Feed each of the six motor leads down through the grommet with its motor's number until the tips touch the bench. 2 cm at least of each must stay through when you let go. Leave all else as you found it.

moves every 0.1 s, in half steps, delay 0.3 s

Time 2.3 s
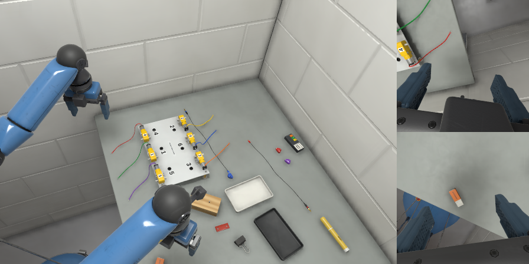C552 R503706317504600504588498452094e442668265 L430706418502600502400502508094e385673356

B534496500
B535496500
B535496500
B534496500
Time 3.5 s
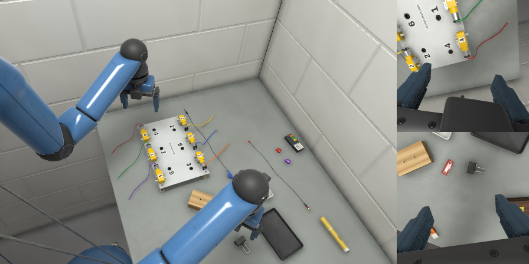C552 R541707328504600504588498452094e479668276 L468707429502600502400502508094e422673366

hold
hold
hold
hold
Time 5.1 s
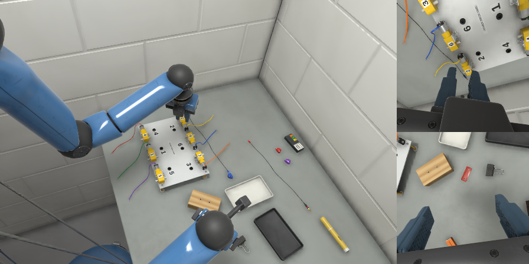C552 R525710326516590541579513440094e453675254 L508714423508597525404500529022e436671368

R458510494531508484500 L584548486518516491500
R461508494531508484500 L576552490518516491500
R467504493528508482500 L564558491518516491500
R473500495525508482500 L550560492518516491500
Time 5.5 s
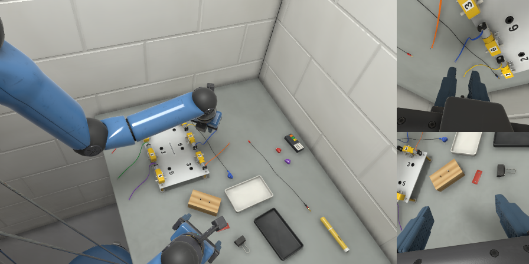C552 R515712325529576559577519439094e436671240 L528723420516592536408500540022e445668368

R481500495521506484500 L534556494517518488500
R488498495517504486500 L518548497517516488500
L507536498513512490500
L503522500509510492500
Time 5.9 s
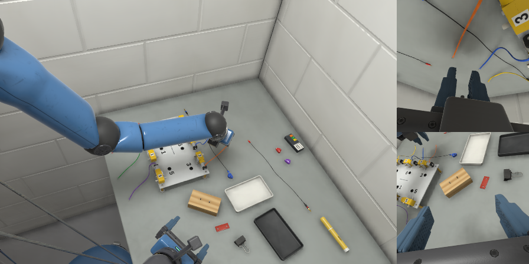C552 R510713323540561569576521438094e428667231 L539734418525586544413499550022e450666367

L500510500505506497500
hold
hold
L500502500
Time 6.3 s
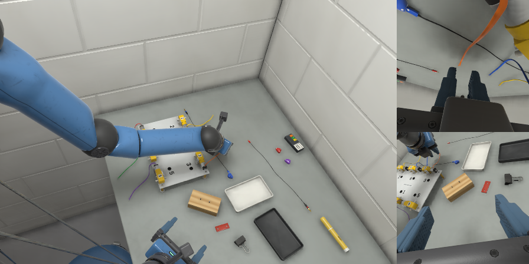C552 R509713323544555571576520438094e426665227 L541741418534580549418500557022e449667366

L501506498501500498500
L503508497
L503510497501500498500
L503510500501500498500
L503510500501500498500
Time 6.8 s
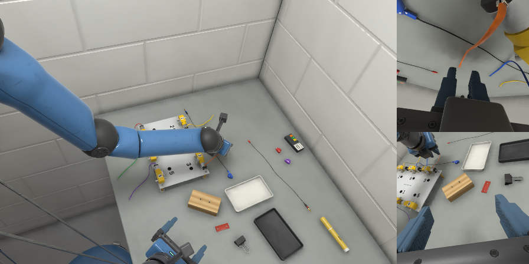C552 R509713323544555571576520438094e426665228 L541742418535580550418500558022e449667366

L500510500
L500510500501500498500
L500510500
L501510498501500498500
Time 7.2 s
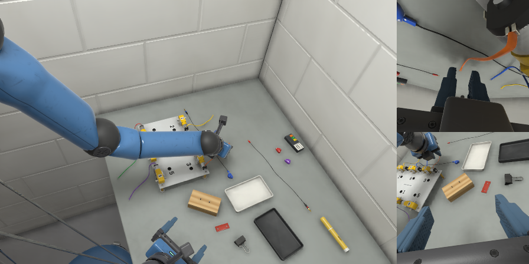C552 R509713323544555571576520438094e426665228 L541744417536579550418500558022e451666366

L500510500
L500508500
L500508500
L500508500
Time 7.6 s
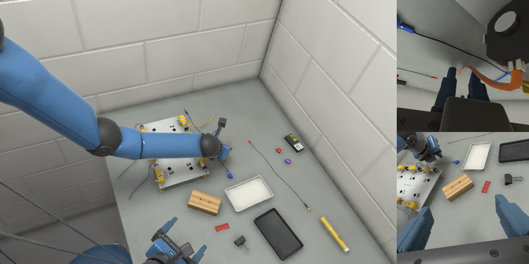C552 R509713323544555571576520438094e426665228 L542747417536578551418500558022e452665366

L500508500
L500508500
L500508500
L498510499
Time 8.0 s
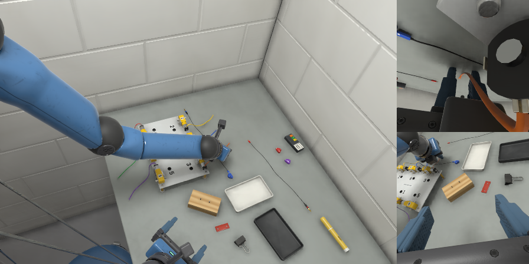C552 R509713323544555571576520438094e426665228 L542749417536578551418500558022e453665367

L500500500
hold
hold
hold
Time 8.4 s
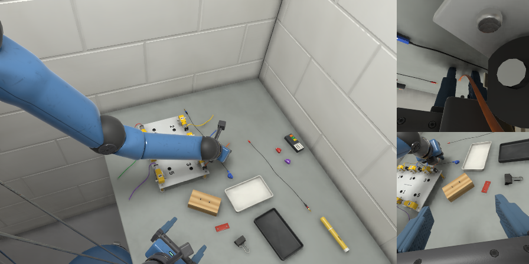C552 R508713323544555571576520438094e426665228 L542750417537577552418500558022e454664367

hold
hold
L497500500500500500478
hold
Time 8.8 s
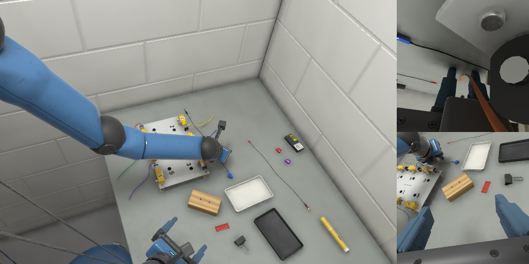C552 R509713323544555571576520438094e426665228 L542750417536578551418500558022e454665367

hold
hold
hold
hold
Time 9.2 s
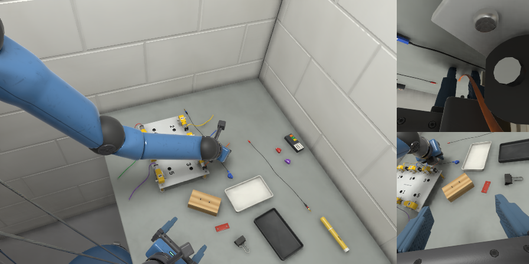C552 R509713323544555571576520438094e426665228 L541750417536578551418500557009e453665367

hold
hold
hold
L500492500
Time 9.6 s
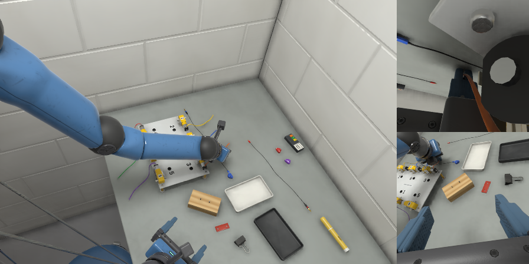C552 R509713323544555571576520438094e426665228 L541750417536578551418500558002e453665367

L498482499
L497468497497496503500
L494456498493492505500
L493446496488486508500
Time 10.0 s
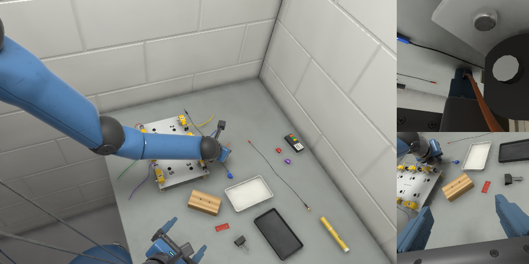C552 R509713323544555571576520438094e426665228 L541749417536578551418500558002e453665366

L489444494484480510500
L488446493478476511500
L485448493475474511500
L484452492475474511500
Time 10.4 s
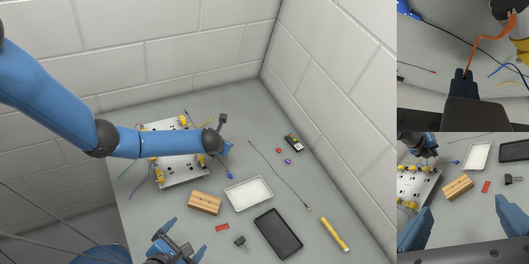C552 R509713323544555571576520438094e426665228 L540738416529583548414500551002e450666366

L482456490475474511500
L479460488474474510500
L480462486474474510500
L477468487474474507500
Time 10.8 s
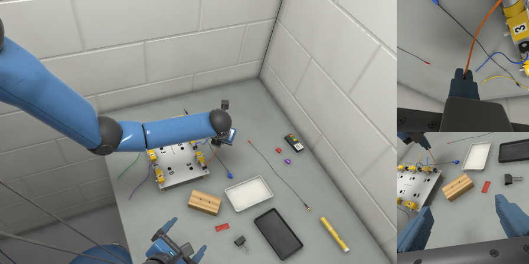C552 R509713323544555571576520438094e426665228 L537728414514592537406501534002e453665368

L476472485473474504500
L476476482473474504500
L476480482473474504500
L474484481473474501500
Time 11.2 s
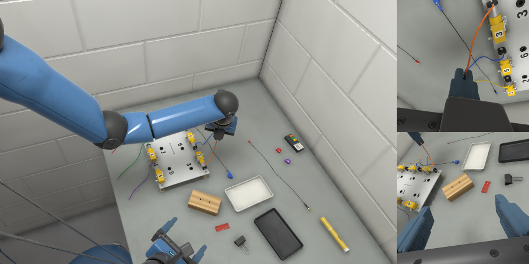C552 R509713323544555571576520438094e426665228 L532720411504598520401501515001e455663371

L473486483473474498500
L473492480473474498500
L473496480474474497500
L472500477475474495500
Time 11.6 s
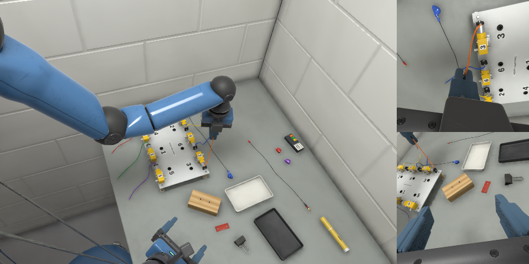C552 R509713323544555571576520438094e426665228 L526716407500600500400500495001e453663374

L472502477474476494500
L474506478472476493500
L472510477474474491500
L472514477476474491500
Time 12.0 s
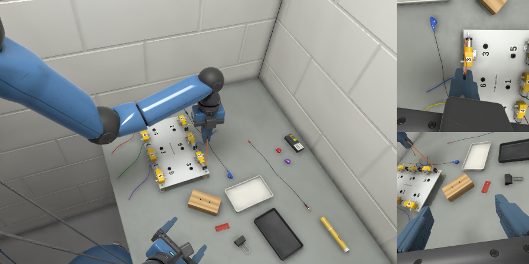C552 R509713323544555571576520438094e426665228 L520715403505598481403500475001e447666374

L474518478478476489500
L475522480476476488500
L478524479477474487500
L481524482479474485500
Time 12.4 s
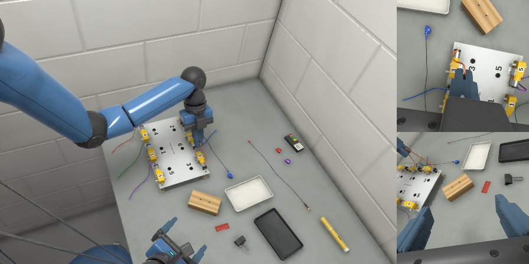C552 R509713323544555571576520438094e426665228 L514718398517592465410500457001e438670372

L483522483479474485500
L487518487480476483500
L490516490482478485500
L494512492486484489500
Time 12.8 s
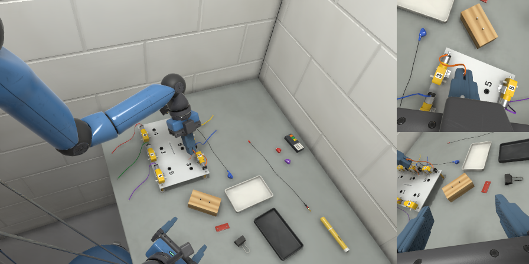C552 R509713323544555571576520438094e426665228 L510723394534582455420500440001e428673367

L495508496494490492500
hold
L500500500500498500500
hold
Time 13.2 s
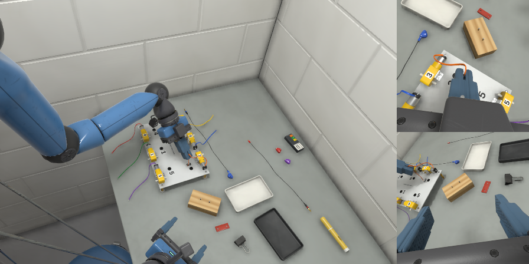C552 R509713323544555571576520438094e426665228 L508726391548573451429500429001e423674364

hold
hold
hold
hold
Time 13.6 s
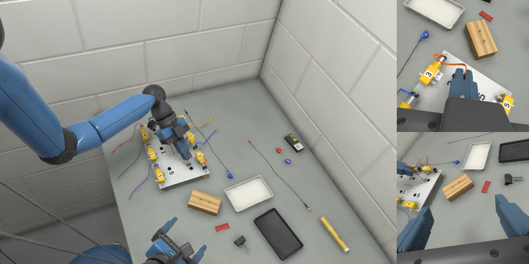C552 R509713323544555571576520438094e426665228 L508726392550572452430500428001e423674363

L504500501495498496500
L507502504494498492500
L509504505492496491500
L509504505492496491500
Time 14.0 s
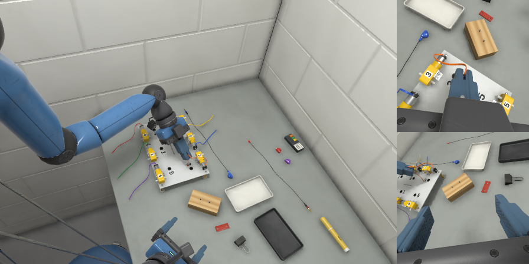C552 R509713323544555571576520438094e426665228 L508726391550572452430500428001e423674363

L507502504494496492500
L506500502495498493500
L503502503
L502502501
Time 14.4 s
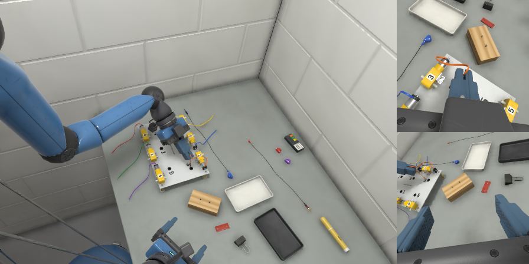C552 R509713323544555571576520438094e426665228 L510727392556565449432500426001e424673365

hold
hold
hold
L498500499
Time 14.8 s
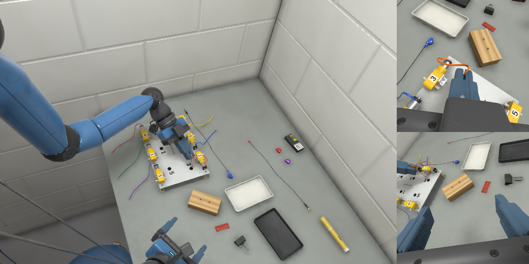C552 R509713323544555571576520438094e426665228 L510727393557563448433500426001e424673365

hold
L497500500
L497500500
hold
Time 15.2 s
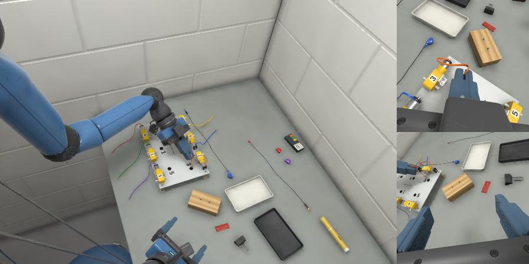C552 R509713323544555571576520438094e426665228 L510727393557563448433500426001e424673365

L498502499
L498504499
L500506500
L500508500
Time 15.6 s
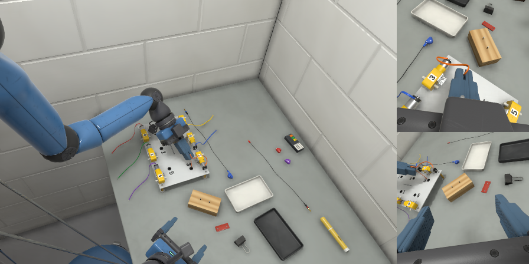C552 R509713323544555571576520438094e426665228 L510728393557563448433500426001e424673365

L500506500
hold
hold
hold
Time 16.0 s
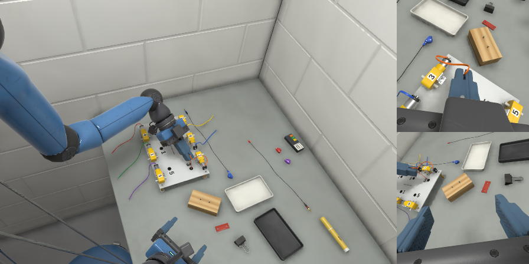C552 R509713323544555571576520438094e426665228 L510729392557563448433500426001e424673365

hold
hold
hold
L500508503497500500500
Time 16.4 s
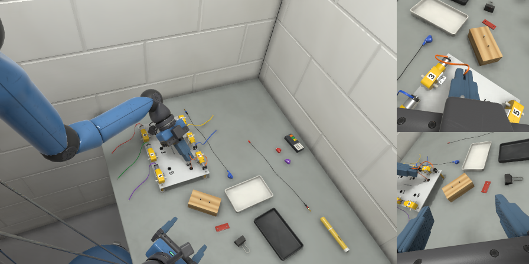C552 R509713323544555571576520438094e426665228 L510729393557563448433500426001e424673365

L501516506494498501500
L501518506494498501500
L500516503
L500508503497500500500
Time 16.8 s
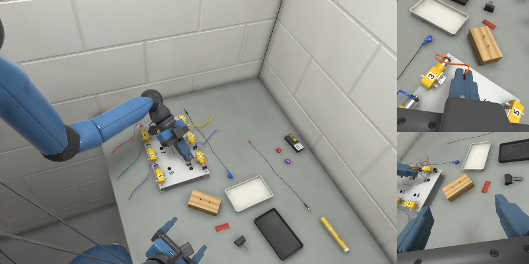C552 R509713323544555571576520438094e426665228 L510730393557563447433499426001e425673367

hold
L500500500
hold
hold
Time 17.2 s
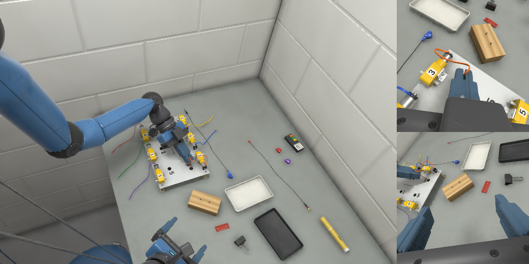C552 R509713323544555571576520438094e426665228 L510733394558561446433497426001e426673368

hold
hold
hold
hold
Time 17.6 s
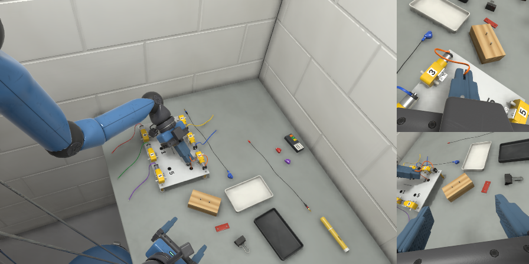C552 R509713323544555571576520438094e426665228 L510733394558561446433497426001e426673368

hold
hold
hold
hold
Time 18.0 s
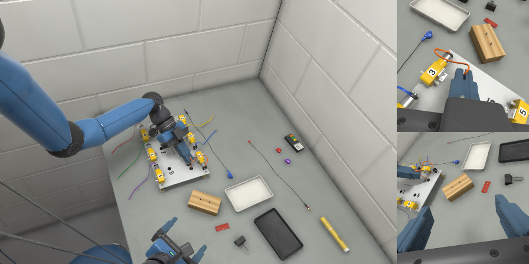C552 R509713323544555571576520438094e426665228 L510733394558561446433497426001e426673368

hold
L497500500
L497504500
L501510498
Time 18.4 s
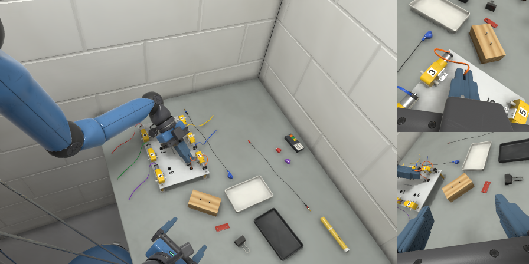C552 R509713323544555571576520438094e426665228 L510733394558561446433497426001e426673368

L504512498503500503500
L504512495505500504500
L505512494505500507500
L505512494505500507500
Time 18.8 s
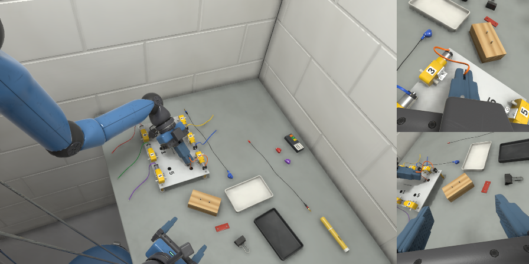C552 R509713323544555571576520438094e426665228 L510735393557562446433497425001e426673368

L504510495503500505500
L501510498503500505512
hold
L499502502
